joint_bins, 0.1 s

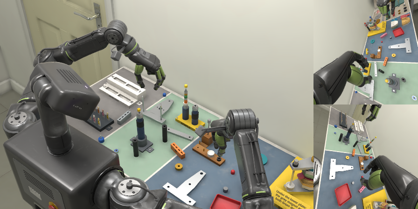R joints 84 76 -56 119 106 -78 -6, 389 -261 1026, 1 -1 -100, 62 78 0, 7, tips 15 31 124, 16 63 125, 6 43 73, -10 40 65, -21 39 59. L joints 95 38 -64 99 96 -81 6, 471 81 1070, 0 0 -100, -53 85 0, 32, tips 15 -23 124, 24 -70 125, 6 -71 125, -10 -40 66, -21 -39 59. Torso joints 335. Base. Camera -405 -712 1926, 59 51 -62, 63 -77 -3

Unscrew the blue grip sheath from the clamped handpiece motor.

127 127 125 131 130 131 121 42 128 128 128 128 128 128 128 128 128 128 128 128 128 128 128 125 128 131 126 135 127 112 87 128 128 128 128 128 128 128 128 128 128 128 128 128 128 128 128 128 128 128
